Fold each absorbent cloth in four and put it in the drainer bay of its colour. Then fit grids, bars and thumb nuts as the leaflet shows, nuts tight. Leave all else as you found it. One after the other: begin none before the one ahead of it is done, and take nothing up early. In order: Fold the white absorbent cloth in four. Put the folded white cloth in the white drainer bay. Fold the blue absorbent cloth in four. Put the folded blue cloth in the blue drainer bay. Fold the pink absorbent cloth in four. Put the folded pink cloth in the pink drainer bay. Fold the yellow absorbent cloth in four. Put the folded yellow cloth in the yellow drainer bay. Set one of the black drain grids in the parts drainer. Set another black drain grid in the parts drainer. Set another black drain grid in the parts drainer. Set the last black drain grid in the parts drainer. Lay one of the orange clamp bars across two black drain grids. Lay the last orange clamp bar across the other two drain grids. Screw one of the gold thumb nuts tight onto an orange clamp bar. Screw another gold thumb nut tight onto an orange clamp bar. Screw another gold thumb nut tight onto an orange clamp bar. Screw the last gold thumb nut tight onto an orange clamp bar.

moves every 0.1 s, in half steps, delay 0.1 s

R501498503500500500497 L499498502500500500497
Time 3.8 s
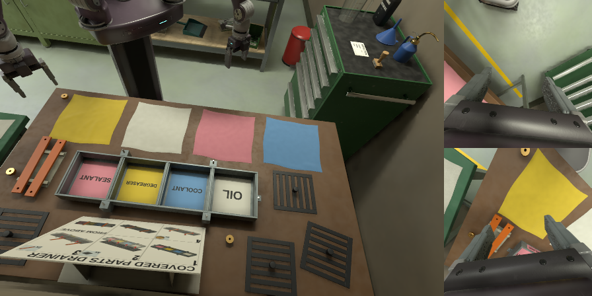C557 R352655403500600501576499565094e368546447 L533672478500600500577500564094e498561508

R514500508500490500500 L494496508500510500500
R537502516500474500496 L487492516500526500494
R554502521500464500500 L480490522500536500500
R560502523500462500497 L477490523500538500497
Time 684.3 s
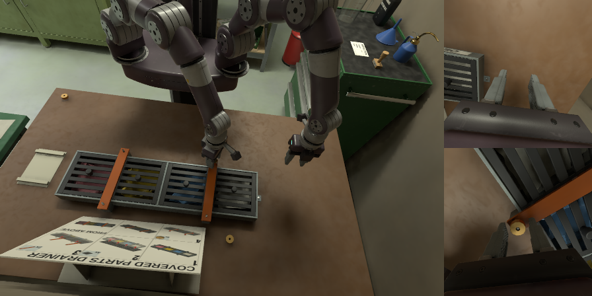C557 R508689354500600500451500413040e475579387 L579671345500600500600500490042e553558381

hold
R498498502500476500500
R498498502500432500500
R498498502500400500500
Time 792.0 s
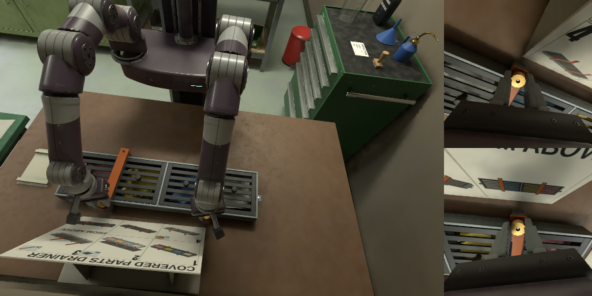C557 R418689311500600500402500480026e422585364 L504689302500600501401500484026e511585355

hold
hold
R500498502500494500500 L500498502500492500500
R500498504500456500500 L500498502500454500500
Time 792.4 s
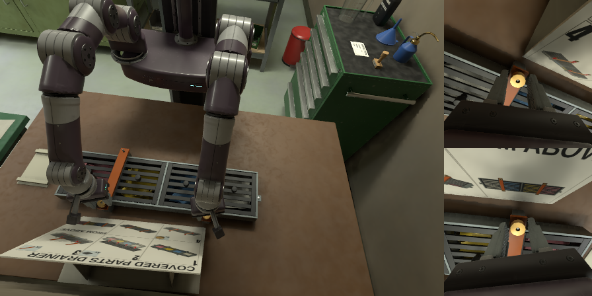C557 R418689311500600500402500479037e422585364 L504689302500600500401500483037e511585355

R500498504500414500500 L500498502500414500500
R500498502500392500500 L500498504500392500500
R500498502500388500500 L500498504500388500500
R500498502500386500500 L500498502500386500500
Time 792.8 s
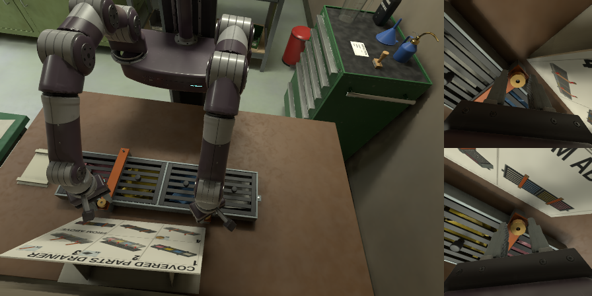C557 R418689311500600500432500427037e422585364 L504689302500600500429500429037e511585355

R500498502500388500500 L500496502500388500500
R500498502500386502500 L500496502500386500500
R500498502500388502500 L500498502500388500500
R502498502500388500500 L502498502500388500500
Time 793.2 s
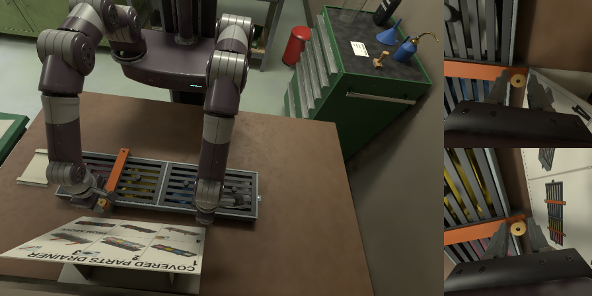C557 R418689311500600500507500400037e422585364 L504689302500600499503499400037e511585355

R500498502502388500500 L502498502500388500500
R500498502502388502500 L500498502500388500500
R500498502500388502500 L500498502500388500500
R500498502500386500500 L500498502500386500500
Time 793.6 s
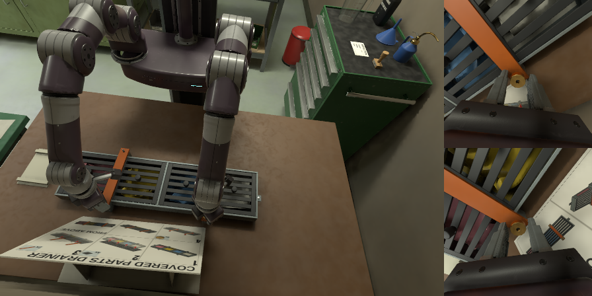C557 R418689311500600500578500437037e422585364 L504689302500600500575499434037e511585355

R500496504500388500500 L500498502500388502500
R500498504500388500500 L500498502500388502500
R500498502500388502500 L500498502500388500500
R500498502500386502500 L500498504500386500500
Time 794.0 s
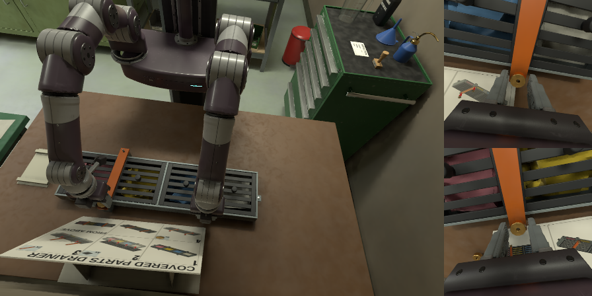C557 R418689312500600500599500513037e422585364 L504689302500600500600500509037e511585355

R500498502500388500500 L500498504500388500500
R500498502500388500500 L500498502500388500500
R500498502500388502500 L500498502500388500500
R500498502500388502500 L500498502500388500500
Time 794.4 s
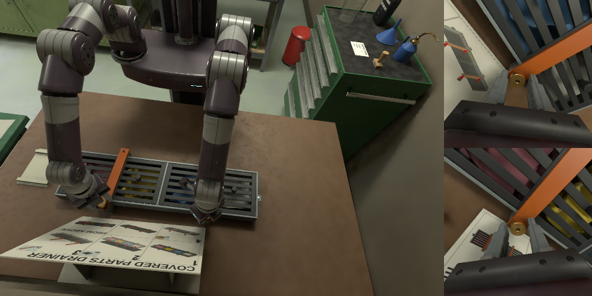C557 R418689311500600500558500581037e422585364 L504689302500600500561500579037e511585355

R500498502500386502500 L500498502500386500500
R500498502500388500500 L500498502500388500500
R502498504500388500500 L500498502500388500500
R500498504500388502500 L500498502500388500500
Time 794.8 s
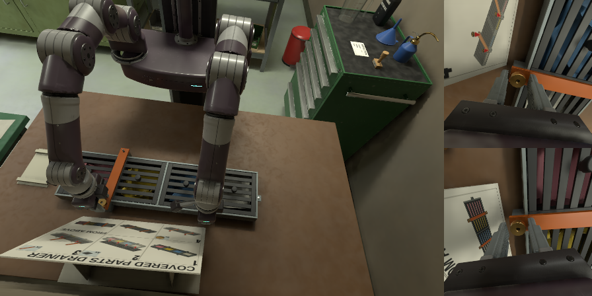C557 R418689311500600500481500598037e422585364 L504689302500600501484499599037e511586355

R500498502500386502500 L500498502498388500500
R500498502500386500500 L500498502500386500500
R500498502500398500500 L500498502500396500500
R500498502500434500500 L500498502500434498500
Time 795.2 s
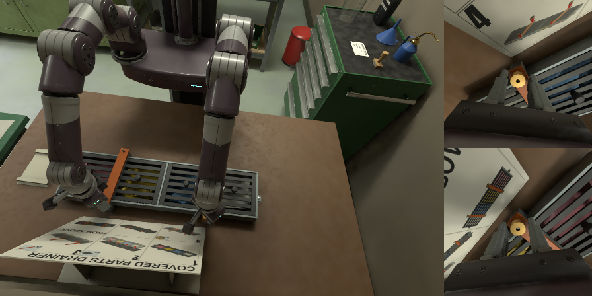C557 R418689311500600500415500553037e422585364 L504689302499600501417499556037e511585355

R500498502500474500500 L500498504500474498500
hold
R500498502500500500481 L500498502500500500481
hold
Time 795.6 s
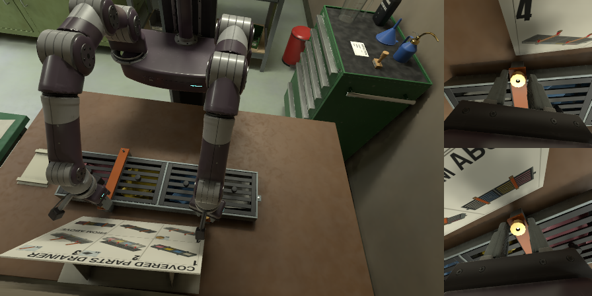C557 R418689311500600500406500535033e422585364 L504689302500600501407500538037e511585355

hold
hold
R500498502500502500490 L500498502500502500490
L500498502500502500490
hold
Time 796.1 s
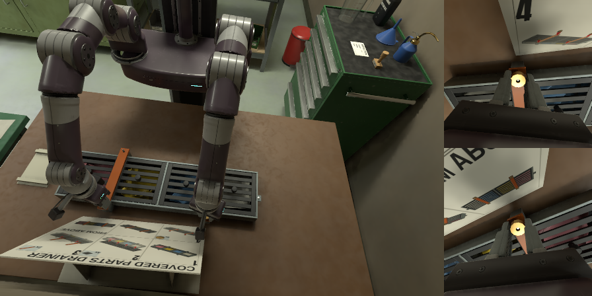C557 R418689311500600500406500535026e422585364 L504689302500600501408500539026e511586355

hold
R500498502500506500500 L500498502498506500500
R500498502498544500500 L500498502498544502500
R500498502498586500500 L500498502500586500500
R500498502500610500500 L500498502500610500500
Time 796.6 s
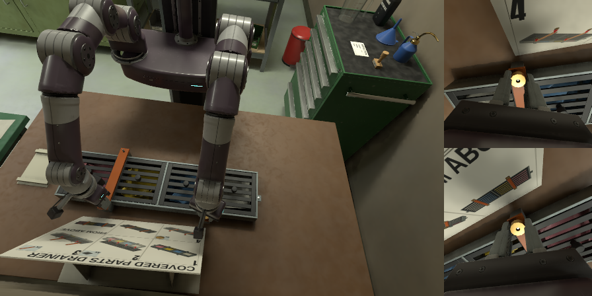C557 R418689311500600500416500554026e422585364 L504689302500600500418500557026e511585355

R500498502500614498500 L500498502500614500500
R500498502500612498500 L500498502500612500500
R500498502500612500500 L500498502500612500500
R500498502498612500500 L500498502500612500500
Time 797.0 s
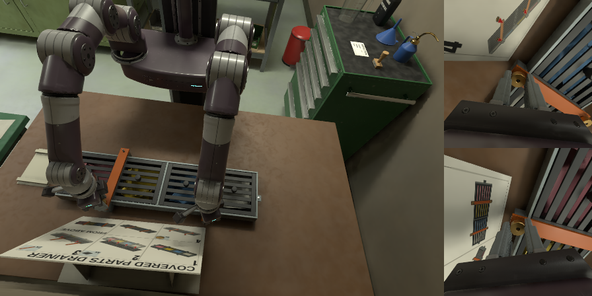C557 R418689311500600500482500598026e422585364 L504689302500600500486500599026e511585355

R500498502498612500500 L500498502500612500500
R500498504500612500500 L500498502500612500500
R500498504500612498500 L500498504500612500500
R500498504498612498500 L500498504500612500500
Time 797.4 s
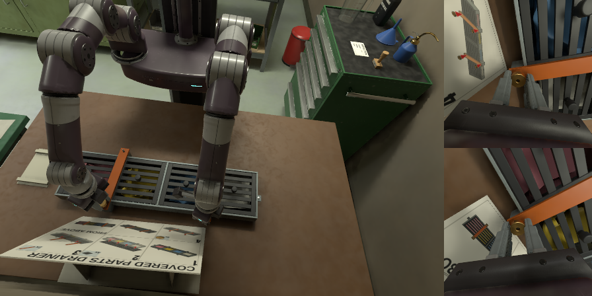C557 R418689311500600500559500581026e422585364 L504689302500600500562500579026e511585355

R500498504500614500500 L500498504500614500500
R500498504500612500500 L500498504500612500500
R500498504500612498500 L500498504500612500500
R500498504500612498500 L500498504500612500500
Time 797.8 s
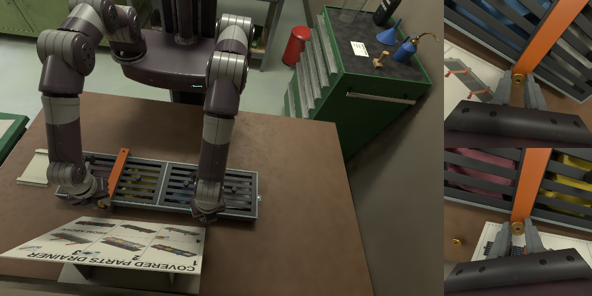C557 R418689311500600500599500512026e422585364 L504689302500600500600500508026e511585355

R500498504500612498500 L500498504500612500500
R500498504500612500500 L500498504500612500500
R500498504498612500500 L500498504500612500500
R500498504498612498500 L500498504500612500500
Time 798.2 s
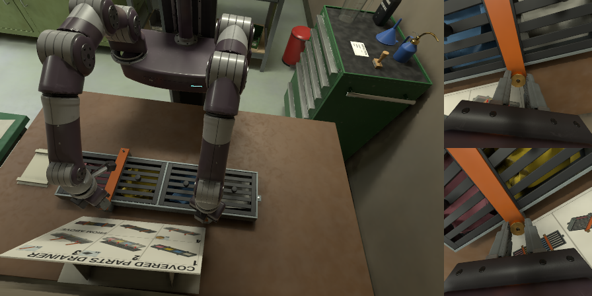C557 R418689311500600500576501435026e422585364 L504689302500600500574500433026e511585355

R500498504498612498500 L502498504500612500500
R500498504500612498500 L502498504500612500500
R500498504500612500500 L502498504500612500500
R500498504500612500500 L502498502500612500500
